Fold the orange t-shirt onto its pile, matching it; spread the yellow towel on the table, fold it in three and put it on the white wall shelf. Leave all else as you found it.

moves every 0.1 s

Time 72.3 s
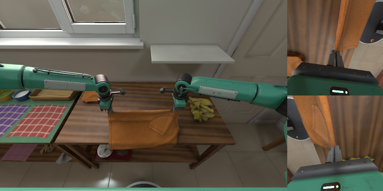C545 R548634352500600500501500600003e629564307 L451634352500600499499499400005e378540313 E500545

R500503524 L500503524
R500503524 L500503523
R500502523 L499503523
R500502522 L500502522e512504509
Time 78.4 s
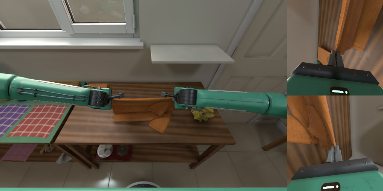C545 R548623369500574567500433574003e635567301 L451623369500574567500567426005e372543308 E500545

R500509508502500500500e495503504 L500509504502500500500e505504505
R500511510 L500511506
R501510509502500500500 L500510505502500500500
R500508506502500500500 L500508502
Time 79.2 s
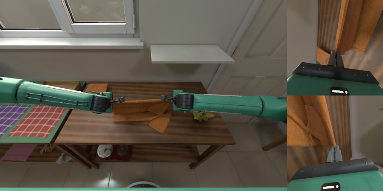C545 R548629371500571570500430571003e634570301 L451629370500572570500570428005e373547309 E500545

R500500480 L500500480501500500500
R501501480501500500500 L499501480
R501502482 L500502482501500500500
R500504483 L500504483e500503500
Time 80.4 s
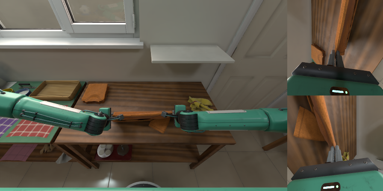C545 R548637351500571571500429571003e637576296 L451637350500571571500571429005e369557307 E500545

R500501497 Le498507498
L500501498
hold
hold
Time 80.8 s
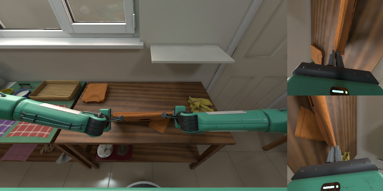C545 R548637351500571571500429571003e637576296 L451637349500571571500571429005e369559306 E500545

hold
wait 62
R500500499
R500502498499500499500 L500501498499500500500
R500505497498500499500 L500505498498500500500
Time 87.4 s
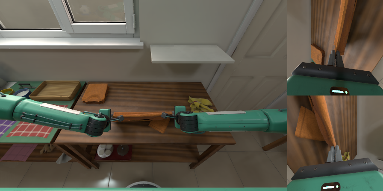C545 R548638351500571570500430571003e637576296 L452638349500571570500570429005e369559306 E500545

R500508497498500500500 L499509497498500500500
R500512496498500500500 L499512496498500500500
R500514495498500500500 L500514495498500500500
R500515494498500500500 L501516494497500500500
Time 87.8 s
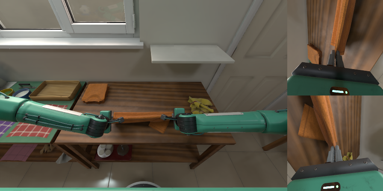C545 R548643349500573568500432573003e636578296 L451643348500573568500568427005e369561307 E500545

R501515494498500500500 L500516494497500500500
R501514494498500500500 L500514494498500500500
R500512493498500500500 L500512492498500500500e504504503
R499511491498500500500e497502502 L500510491
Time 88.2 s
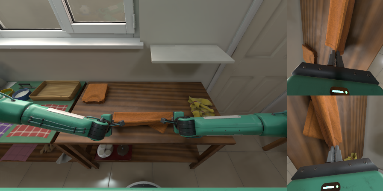C545 R548649347500575566500434575003e636581296 L451649345500576565500565424005e370564307 E500545

R499510490498500500500e497493507 L500509490499500500500
R499509489e494485513 L500509489498500500500
R499509488498500500500e490476519 L500509488
R499508488e486469524 L500508488498500500500
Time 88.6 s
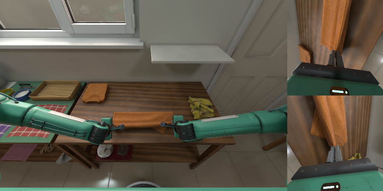C545 R548653343500577564500436577003e633576300 L451653342500577564500564423005e371567308 E500545

R499507489e474456534 L500508488e499512496
R496508488499500501500e449435549 L500507490e497516493
R500507490498500500500e437430549 L499508489e496517492
R503506491498501498500e451456531 L499508489499500500500e498512495
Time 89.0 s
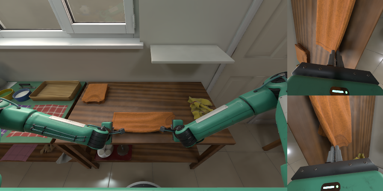C545 R547657339499578563500437578003e616553317 L451657337500578563500563422005e370572305 E500545

R503506490498502498500e473484515 L500508488e500509498
R501506491498501499500 L502505491
R501504494 L501503494
L500501497
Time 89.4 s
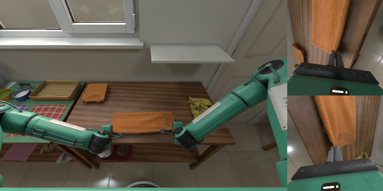C545 R548659336501579561500439579003e609549321 L452659334500579562500562421005e370575305 E500545

hold
R499499499
hold
hold
hold
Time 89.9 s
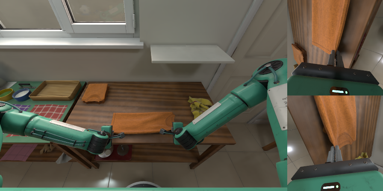C545 R548659336501579561500439579003e609550321 L451660334500579562500562421005e370575304 E500545

R501501497498500501500e506502497 L500499497
R501502494497500501500e510505495 L500500495
R502503492495499501500e510504494 L501501493
R501503491495499500500e510504495 L501501492
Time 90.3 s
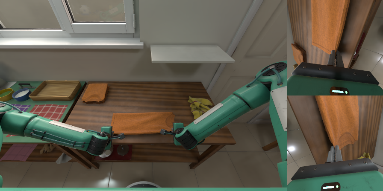C545 R548660334500582557500443582003e612551319 L451660332500579562500562421005e370576304 E500545

R500501493495500500500e509504495 L500500493
R500502494495500500517e506504496 L500501494500500500516
R500501496496500500500e505502497
Re503499499
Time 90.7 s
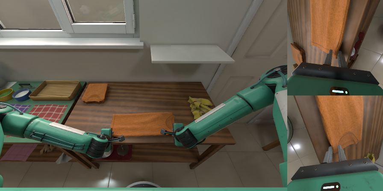C545 R548661332500585552500448585019e616552318 L451661330500579562500562421020e370577304 E500545

hold
hold
hold
hold
R501499496499500500500e504501498 L500498496
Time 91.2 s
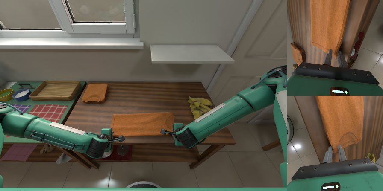C545 R548661331500586551500449586020e616552318 L451661330500579562500562421021e370577304 E500545

R501498493497500500500e506502496 L500497493
R500495489496500500500e508501495 L500496490
R500493488496500500500e509501494 L500494488
R500492489496500500500e509502493 L500493489
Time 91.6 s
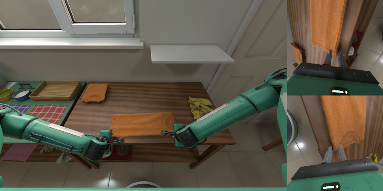C545 R548660328500588547500453588020e619553315 L451659327500579562500562421021e369577303 E500545

R500491492496501500505e509499494 L500492492499499499505
R499488498494505502500e511498492 L502490495496496497500e499496499
R499486504491510503504e513499490 L504487498494491495504e499493502
R497482511489513504500e515501489 L507485500492489494500e501496502
